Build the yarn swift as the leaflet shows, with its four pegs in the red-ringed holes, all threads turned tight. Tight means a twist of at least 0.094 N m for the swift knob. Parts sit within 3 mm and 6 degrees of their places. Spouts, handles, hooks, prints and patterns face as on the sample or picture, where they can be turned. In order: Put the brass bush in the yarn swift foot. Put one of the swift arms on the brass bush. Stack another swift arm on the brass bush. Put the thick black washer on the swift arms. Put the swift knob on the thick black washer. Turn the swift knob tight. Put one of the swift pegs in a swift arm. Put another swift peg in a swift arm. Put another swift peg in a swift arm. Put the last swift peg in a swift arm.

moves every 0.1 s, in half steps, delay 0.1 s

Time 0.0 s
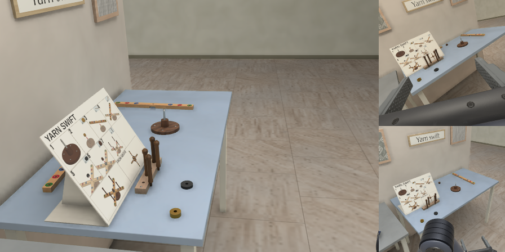C523 R620594449423507563563505577110e621524385

hold
R500494500
R500482500e500482500
R497466500e500464500
R497454500e498456499
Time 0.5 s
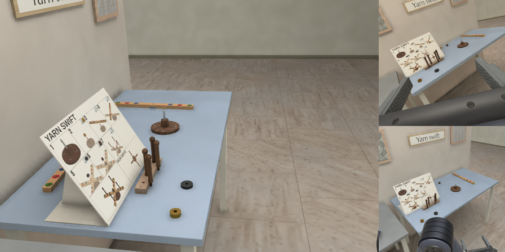C523 R620591449423507563563505577110e621523384

R500448500e494454495
R500452500e497456497
R499458502e500458500
R497458500e500458500
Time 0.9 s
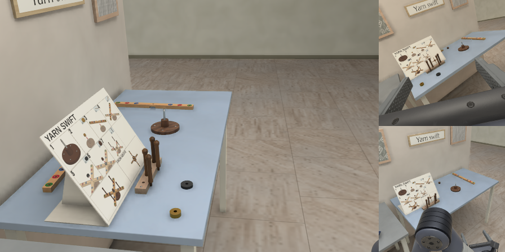C523 R620581449423507563563505577110e620513384

R498464499e503460503
R498474499e510466506
hold
hold
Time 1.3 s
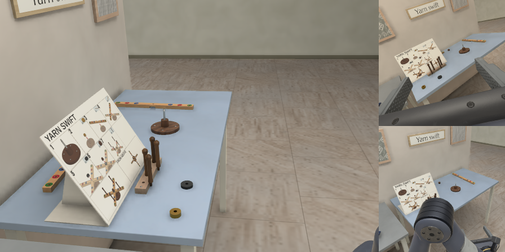C523 R620574449423507563563505577110e621504384

hold
hold
hold
R487506502498498499460
R472514505497496495460
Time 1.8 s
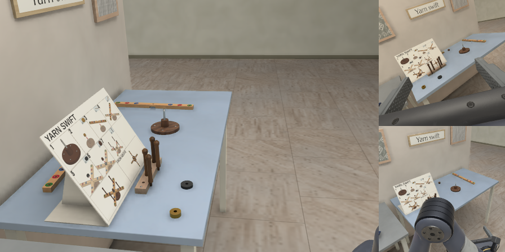C523 R620574449423507563563505577110e621504385

R448526509495494490460
R428536510492492488500
R412542512490490487500
R403546512490488484500
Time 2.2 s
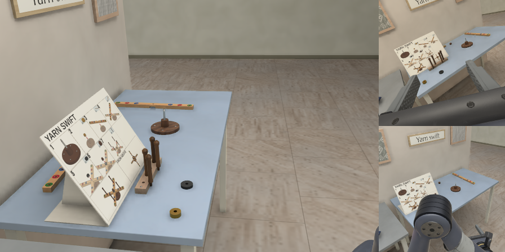C523 R610579451421514559560505580077e617503386

R400546513490488481500
R400546513490488481500
R400546513489488483500
R402546514490488481500
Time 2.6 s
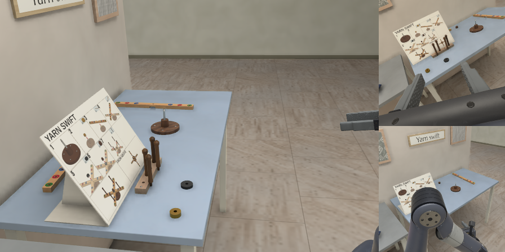C523 R588590454418528550553504584064e609502389

R403544512490488481500
R403544512491488482500
R405544514493488481500
R403544515491488479500
